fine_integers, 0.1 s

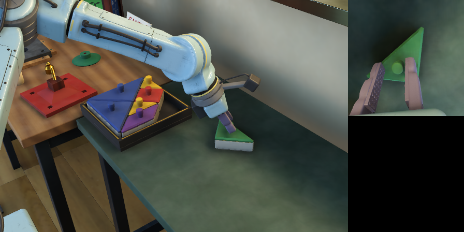R 613 80 55, 39 -22 -90, -52 -85 -1, 31. Camera 135 -497 600, 42 71 -56, 83 -55 -8
61308,7963,5456,28401,-8053,6728,3077

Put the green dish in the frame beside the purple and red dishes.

61390,8117,5039,28405,-8041,6733,0
